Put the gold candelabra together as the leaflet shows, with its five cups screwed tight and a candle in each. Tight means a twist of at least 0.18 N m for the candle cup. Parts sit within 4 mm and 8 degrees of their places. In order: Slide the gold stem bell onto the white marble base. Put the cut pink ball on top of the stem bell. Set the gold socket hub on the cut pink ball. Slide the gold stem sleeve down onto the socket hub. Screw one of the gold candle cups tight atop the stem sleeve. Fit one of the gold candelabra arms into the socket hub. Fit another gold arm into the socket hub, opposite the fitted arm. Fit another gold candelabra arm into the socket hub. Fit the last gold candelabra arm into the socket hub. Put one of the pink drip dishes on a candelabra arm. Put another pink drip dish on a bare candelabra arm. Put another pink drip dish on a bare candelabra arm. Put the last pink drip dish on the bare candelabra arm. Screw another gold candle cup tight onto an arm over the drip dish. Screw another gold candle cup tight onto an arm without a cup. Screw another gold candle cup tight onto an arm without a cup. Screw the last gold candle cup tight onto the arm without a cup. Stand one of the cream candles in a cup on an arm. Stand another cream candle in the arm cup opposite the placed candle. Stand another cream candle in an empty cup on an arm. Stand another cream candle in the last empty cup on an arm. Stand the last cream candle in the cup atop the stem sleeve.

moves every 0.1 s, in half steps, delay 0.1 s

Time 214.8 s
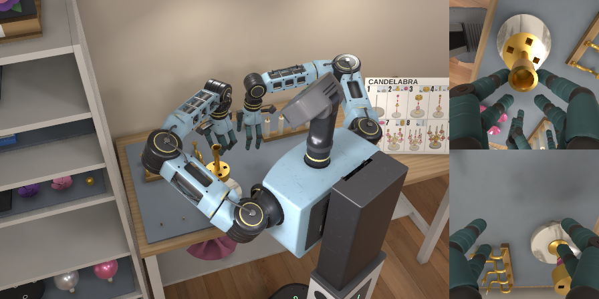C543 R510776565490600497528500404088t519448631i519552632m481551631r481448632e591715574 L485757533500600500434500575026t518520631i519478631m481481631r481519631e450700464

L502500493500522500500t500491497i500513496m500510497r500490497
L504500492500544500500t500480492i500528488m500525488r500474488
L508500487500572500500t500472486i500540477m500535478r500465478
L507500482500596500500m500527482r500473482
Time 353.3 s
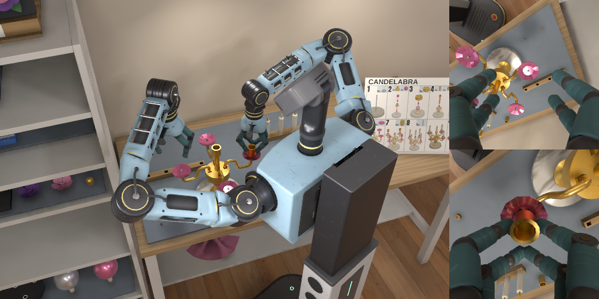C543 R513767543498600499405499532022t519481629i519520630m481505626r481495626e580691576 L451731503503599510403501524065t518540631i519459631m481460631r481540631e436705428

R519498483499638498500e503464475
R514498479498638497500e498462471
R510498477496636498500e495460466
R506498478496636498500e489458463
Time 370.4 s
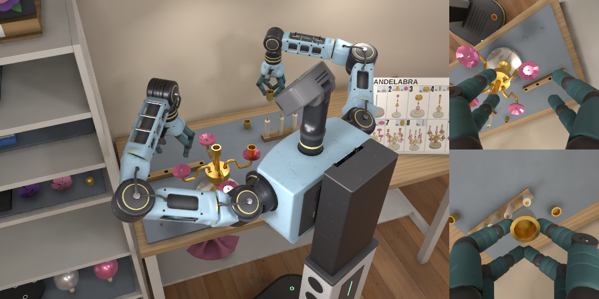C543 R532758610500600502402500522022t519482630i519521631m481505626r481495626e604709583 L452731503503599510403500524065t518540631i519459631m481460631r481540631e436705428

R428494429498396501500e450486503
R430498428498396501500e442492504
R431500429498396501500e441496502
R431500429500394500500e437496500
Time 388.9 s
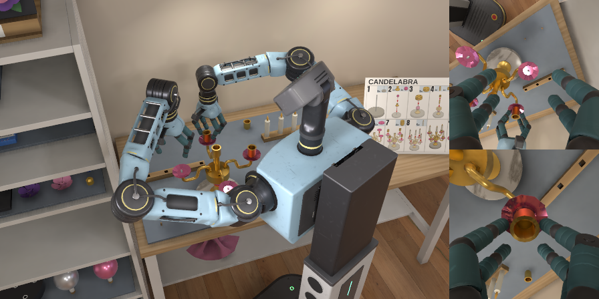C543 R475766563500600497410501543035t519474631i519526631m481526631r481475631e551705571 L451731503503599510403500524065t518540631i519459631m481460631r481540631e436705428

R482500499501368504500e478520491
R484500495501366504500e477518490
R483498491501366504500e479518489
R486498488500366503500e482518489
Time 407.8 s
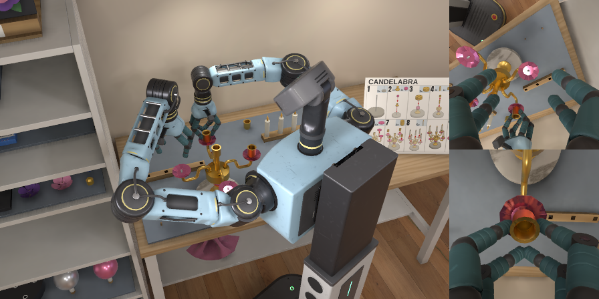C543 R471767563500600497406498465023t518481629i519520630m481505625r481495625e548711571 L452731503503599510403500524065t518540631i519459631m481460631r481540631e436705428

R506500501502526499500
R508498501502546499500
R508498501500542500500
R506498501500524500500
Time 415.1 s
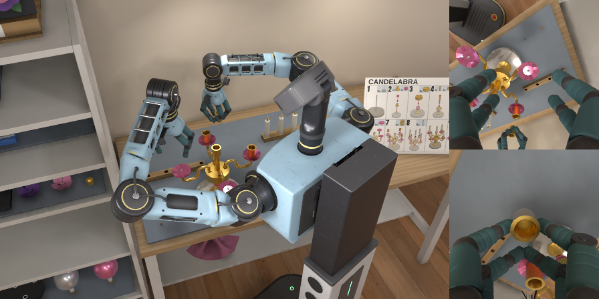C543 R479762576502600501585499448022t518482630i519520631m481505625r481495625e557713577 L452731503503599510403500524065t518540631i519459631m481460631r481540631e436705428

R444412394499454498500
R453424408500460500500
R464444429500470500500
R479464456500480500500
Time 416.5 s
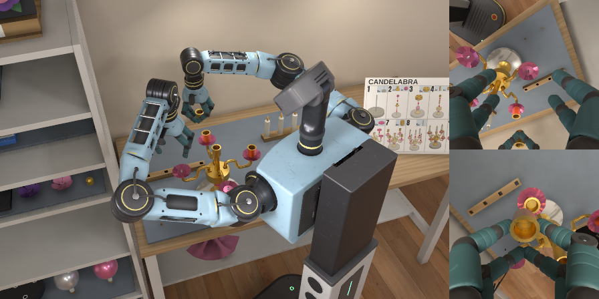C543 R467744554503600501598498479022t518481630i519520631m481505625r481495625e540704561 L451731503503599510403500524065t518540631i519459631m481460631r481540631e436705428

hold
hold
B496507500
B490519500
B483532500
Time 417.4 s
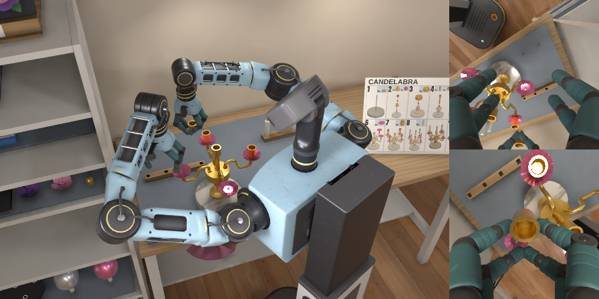C543 R460743536502600501598498479022t518481630i519520631m481505625r481495625e534704542 L445731484503599510403500524065t518540631i519459631m481460631r481540631e429705409

B475547500
B479539499
B485528499
B492515500
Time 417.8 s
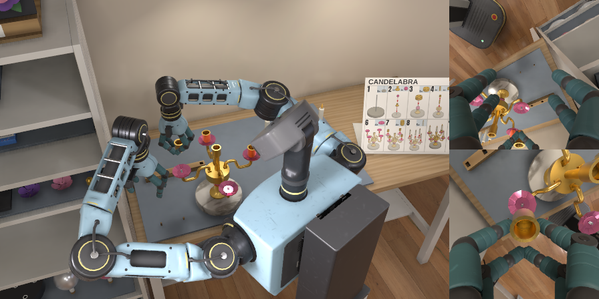C543 R451743514503600501598498479022t518481630i519520631m481505625r481495625e525704521 L436731462503599510403501524065t518540631i519459631m481460631r481540631e420705388

hold
Rt500523490i500462476
hold
hold
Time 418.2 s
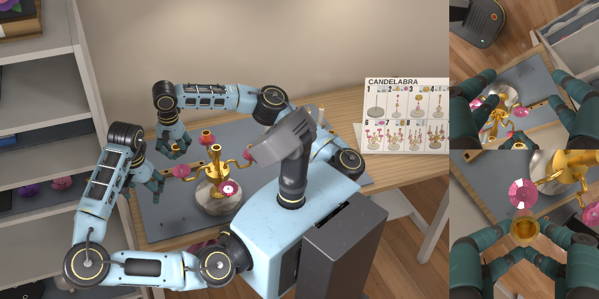C543 R450744511502600501598498479022t518481630i519520631m481505625r481495625e524704517 L435731459503599510403500524065t518540631i519459631m481460631r481540631e419704385

hold
hold
hold
hold
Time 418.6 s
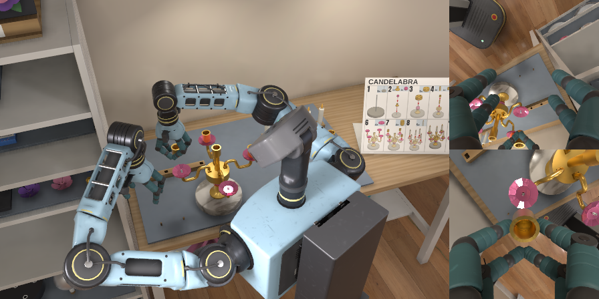C543 R450743510503600501598498479022t518481630i519520631m481505625r481495625e524704517 L434731458503599510403500524065t518540631i519459631m481460631r481540631e419705384

hold
hold
hold
R502516496
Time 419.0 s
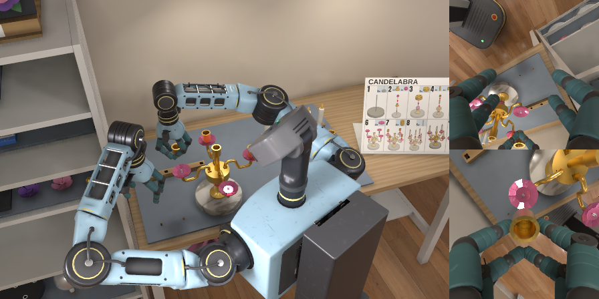C543 R450743511503600501598498479022t518481630i519520631m481505625r481495625e524704517 L435731459503599510403500524065t518540631i519459631m481460631r481540631e419705384

R500536497
R502562499
R502578499
R503574500
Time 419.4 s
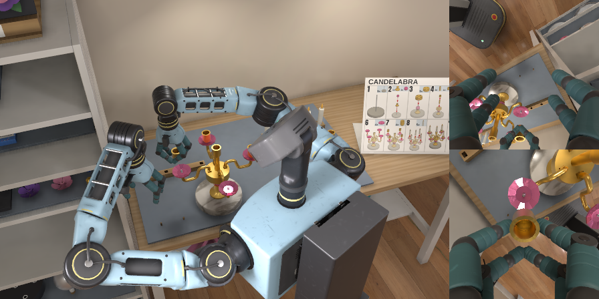C543 R450749510503600501598498479022t518481630i519520631m481505625r481495625e524707518 L435731459503599510403500524065t518540631i519459631m481460631r481540631e419705384

R503558498
R504534499
hold
hold
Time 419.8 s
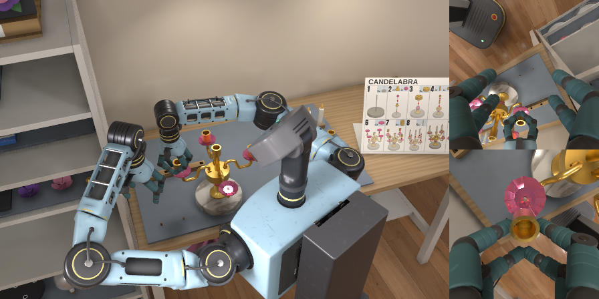C543 R450761510503600501598498479022t518481630i519520631m481505625r481495625e524713521 L434731459503599510403500524065t518540631i519459631m481460631r481540631e419705384

hold
R503498500
R502500503
R505502506
R506502511499500498500
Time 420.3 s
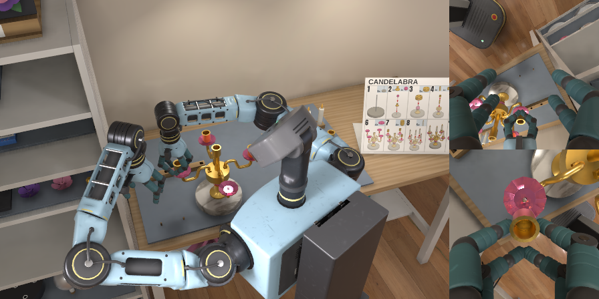C543 R450761510503600501598498479022t518481630i519520631m481505625r481495625e524713521 L434731459503599510403500524065t518540631i519459631m481460631r481540631e419705384

R507502512
R506502511i499462475e499496498
R507504510
R507502510499500498500
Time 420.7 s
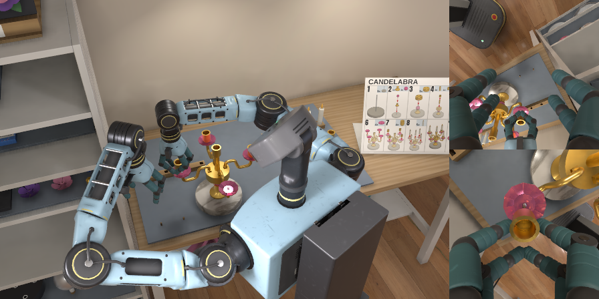C543 R450762512503600500598497479022t518481630i519520631m481505625r481495625e524713521 L435731459503599510403500524065t518540631i519459631m481460631r481540631e419705384

R506502511
R506504511500500497500
R504506509
R504508505
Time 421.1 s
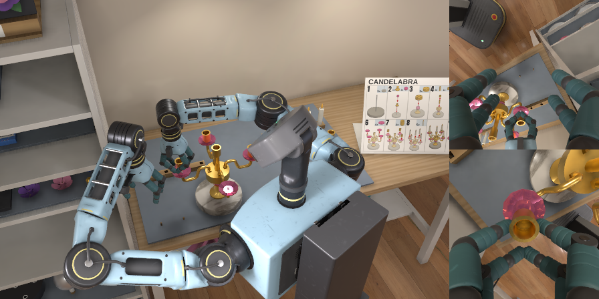C543 R451763514505600500598496479022t518481630i519519630m481505625r481495625e525713522 L435731459503599510403500524065t518540631i519459631m481460631r481540631e419705384

R504508502
R504510499
R504510499
R504512499
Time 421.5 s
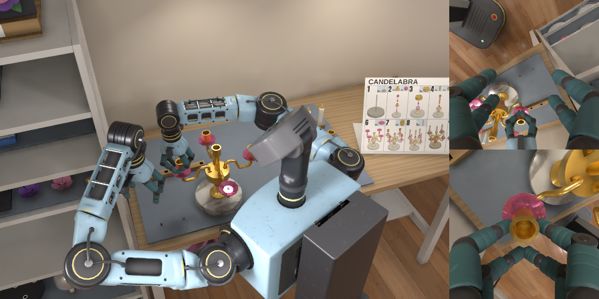C543 R451764515505600500598495479022t518481630i519519630m481505625r481495625e525714522 L435731459503599510403500524065t518540631i519459631m481460631r481540631e419705384

R503510500
R503508500
hold
R504500499
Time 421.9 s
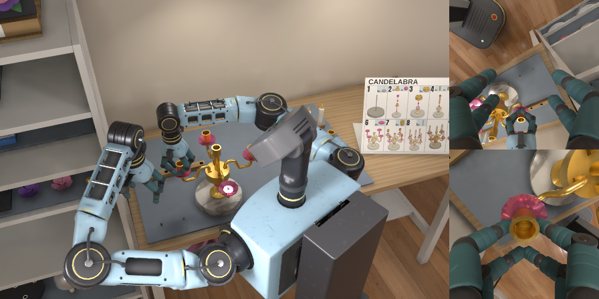C543 R451766515505600500598495479022t518481630i519519630m481505625r481495625e525715522 L435731459503599510403500524065t518540631i519459631m481460631r481540631e419705384

hold
hold
R500500503500522500500
R495500504500548500500
R490500507501586502500
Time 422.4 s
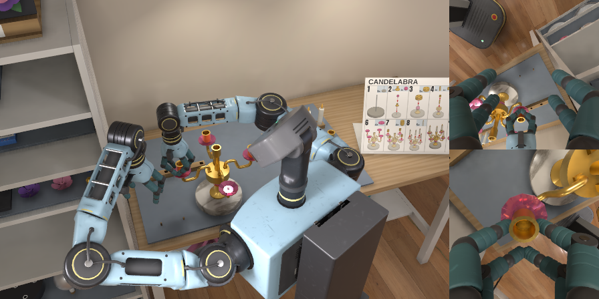C543 R451766515505600500597495476022t518481630i519519630m481505625r481495625e525715522 L434731459503599510403500524065t518540631i519459631m481460631r481540631e419705384

R488500511503614500500e486498485
R489500516503630500500e490496487
R492500519503636500500e494492489
R496500521504636502500
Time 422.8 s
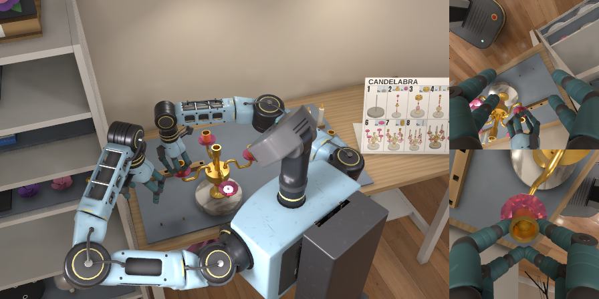C543 R448766517505600499565496424022t518481630i519519630m481505625r481495625e523715520 L434731459503599510403500524065t518540631i519459631m481460631r481540631e419705384

R501500524504638502500
R507500522504638502500
R511500522503638500500e512494509
R517500519503638500500e515492513
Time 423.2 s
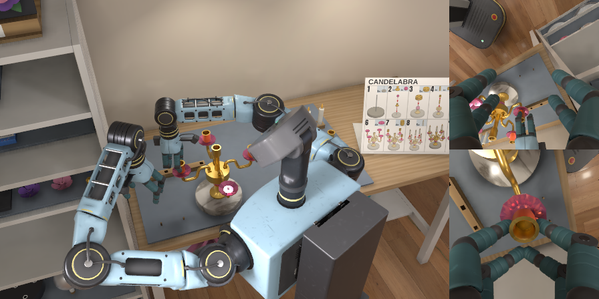C543 R447766521502600498485498401022t518481630i519519630m481505625r481495625e523714520 L434731459503599510403500524065t518540631i519459631m481460631r481540631e419705384

R519500518503638500500t501523490i499462475e521490514
R524500515504636502500i499462475e525490519
R526500511504636502500i499462475e523486517
R528500504503636500500i499462475e524484515
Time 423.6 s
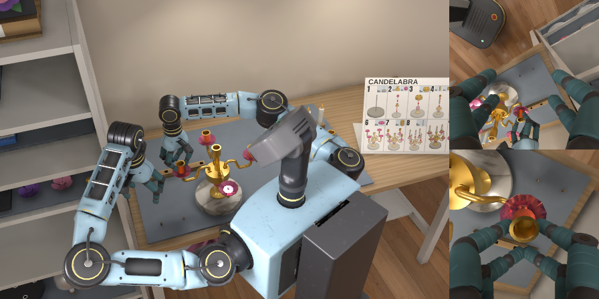C543 R450766524500600499416500446022t519481630i519520630m481505625r481495625e527712523 L434731459503599510403500524065t518540631i519459631m481460631r481540631e419705384

R528500501503638500500i499462475e521482511
R528500494503638500500i499462475e520484510
R527500492504638502500e518480507
R525500486504636502500e512480503
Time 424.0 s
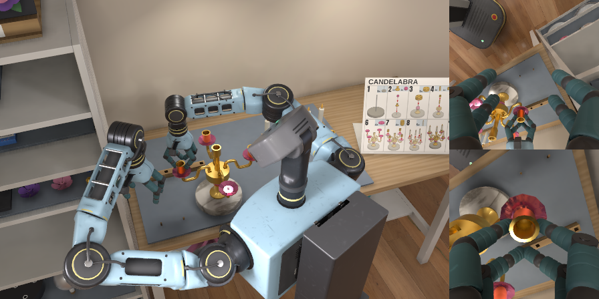C543 R454766524500600501404500528022t519481630i519519630m481505625r481495625e531709526 L434731459503599510403501524065t518540631i519459631m481460631r481540631e419705384

R521500484503636500500e508478497
R514500479503636500500e501480492
R510500477503638500500e496482488
R506500475503638500500e491484484
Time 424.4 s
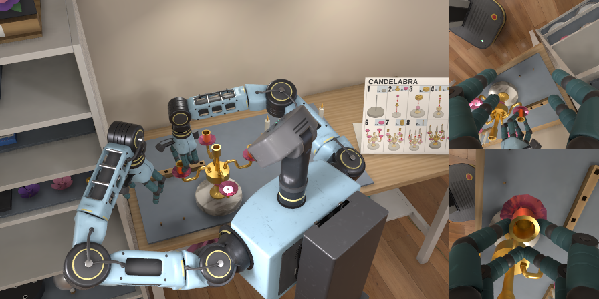C543 R457766522501600503458498591022t519481630i519519630m481505625r481495625e533705526 L435731459503599510403500524065t518540631i519459631m481460631r481540631e419705384

R502500476503638500500e485484481
R496500478503638500500e483486478
R493500480504638502500e477488477
R488500484504636502500e475490474
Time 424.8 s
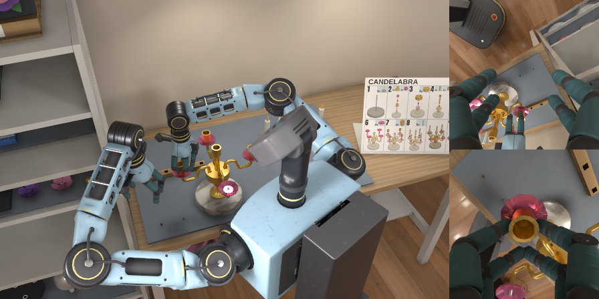C543 R457766518503600503541496591022t519481630i519519630m481505625r481495625e531701522 L435731459503599510403500524065t518540631i519459631m481460631r481540631e419705384

R486500488503628500500e475494474
R490500493503590500500
hold
R502500499500514500500
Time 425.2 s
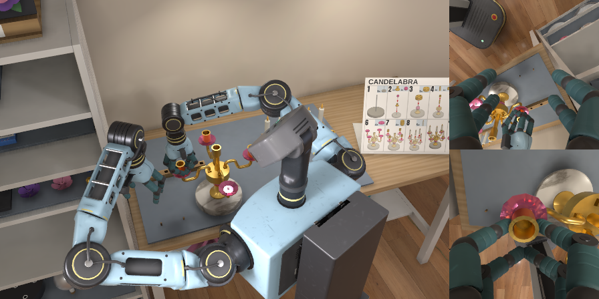C543 R454767515505600501593495538022t519480630i519519630m481505625r481495625e527700518 L434731459503599510403500524065t518540631i519459631m481460631r481540631e419705384

hold
hold
R504500499500498500500t500518494i500470484m500485491r500516491
R504500499500494500500t500506498i500489496m500495497r500505497
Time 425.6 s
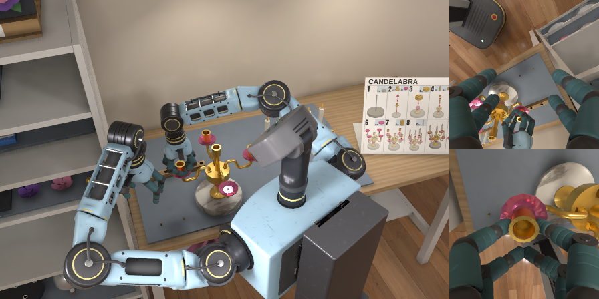C543 R454767515505600501595495532022t519480630i519519630m481505625r481495625e527700518 L435731459503599510403500524065t518540631i519459631m481460631r481540631e419705384

R506500501500490500500t500499500i500501500m500501500r500499500
R506500501500484500500t500497500i500503500m500503500r500497500
R507498502500470500500t500496500i500504500m500504500r500496500
R511498504498452501500
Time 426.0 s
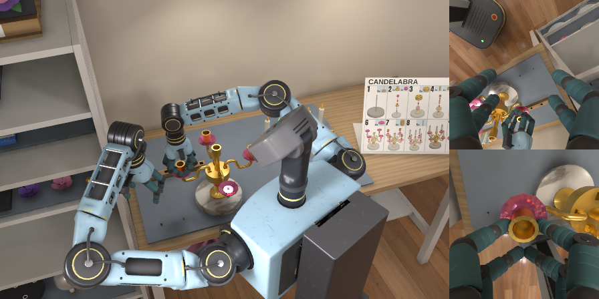C543 R454767515505600501593495537027t519478630i519521630m481507626r481493626e527700518 L435731459503599510403500524065t518540631i519459631m481460631r481540631e419705384

R513498508498422501500t500499500i500502500
R517498509496394501500i500501500m500508502r500492502e515508519
R517496515496376501500m500512504r500489504e516512521
R515496519494370499500t500499501i500501501m500512505r500488505e515514519
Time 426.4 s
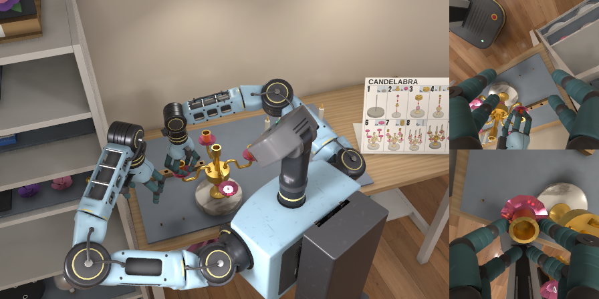C543 R456766516504600502569496572032t519476630i519524630m481511626r481489626e530701521 L435731459503599510403501524065t518540631i519459631m481460631r481540631e419705384

R510496520494368499500m500510504r500491504e509520518
R506498521496368498500i500501501r500494502e502522513
R500498520496368498500m500504501r500496501e500526510
R497498520496368498500e494524505
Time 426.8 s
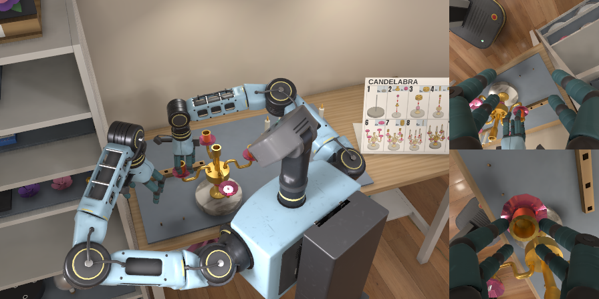C543 R457766520502600501495499600034t519475631i519525631m481523631r481477631e532703525 L435731459503599510403500524065t518540631i519459631m481460631r481540631e419705384

R492498519497368500500e491522502
R489500516497368500500e488518497
R487500512497368500500
R484500509496368498500
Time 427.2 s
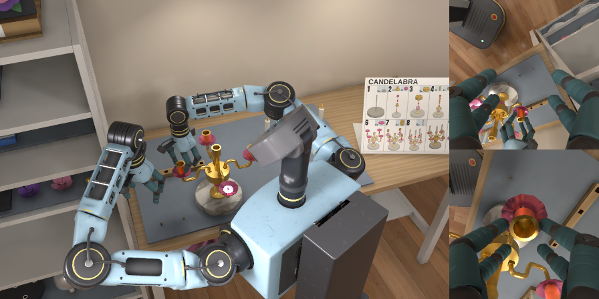C543 R455766523502600501423501564035t519475631i519525631m481525631r481475631e531707525 L435731459503599510403500524065t518540631i519459631m481460631r481540631e419705384

R484500505496368498500
R483500501497368500500e476514485
R484500495497368500500
R484500492497368500500
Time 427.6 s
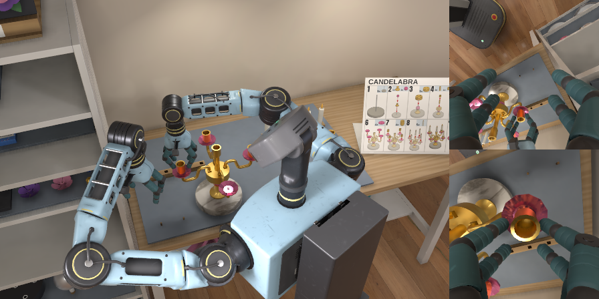C543 R452766524503600500401503488035t519475631i519525631m481525631r481475631e528711524 L434731459503599510403500524065t518540631i519459631m481460631r481540631e419705384

R486500488497368500500
R486498485497368500500e482508483
R491500482499368498500e486504485
R494498479497368500500e490504490
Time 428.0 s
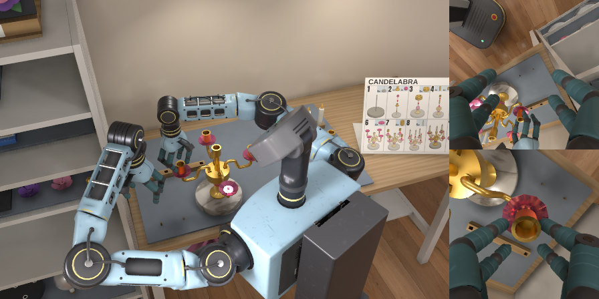C543 R449766523503600500441502419034t519475631i519525631m481525631r481475631e524713521 L434731459503599510403500524065t518540631i519459631m481460631r481540631e419705384

R501500479497368500500e496506498
R504500479497368500500e498508501
R508500481497368500500e502506503
R511498482497368500500e502506506
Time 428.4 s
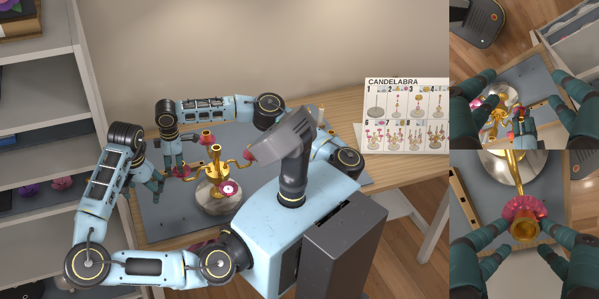C543 R448766519502600501519500402034t519475631i519525631m481525631r481475631e523713520 L435731459503599510403500524065t518540631i519459631m481460631r481540631e419705384

R515498481497368500500e507504510
R519498485497368500500e510504513
R522498489496368498500e511502512
R522498493498376497500
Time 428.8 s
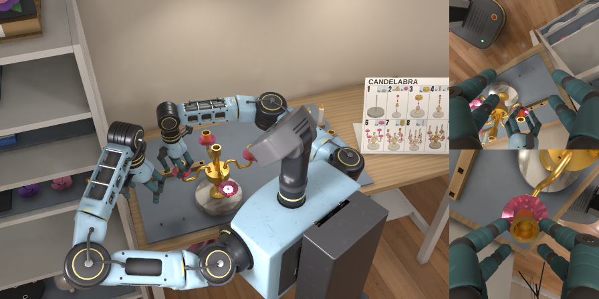C543 R450766516502600501585499447034t519475631i519525631m481525631r481475631e525714522 L434731459503599510403501524065t518540631i519459631m481460631r481540631e419705384

R518498497499414498500
R510500497500456500500
hold
hold
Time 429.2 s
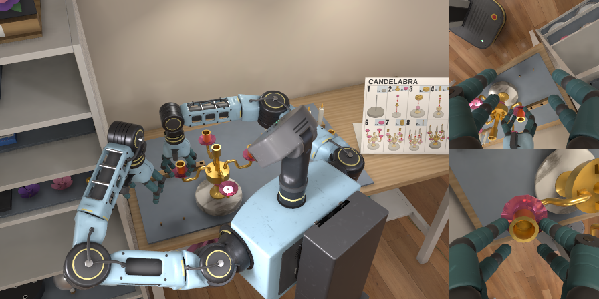C543 R452766515502600501600498503034t519475631i519525631m481525631r481475631e527714524 L435731459503599510403500524065t518540631i519459631m481460631r481540631e419705384

R503498500
Rt500507500i500494500m500494500r500506500
R503498500498502501500t500504499i500496499m500496499r500504499
R502498499497502500500t500512496i500482494m500482494r500518494
R500498500497504500500t500501500i500499500m500495500r500505500
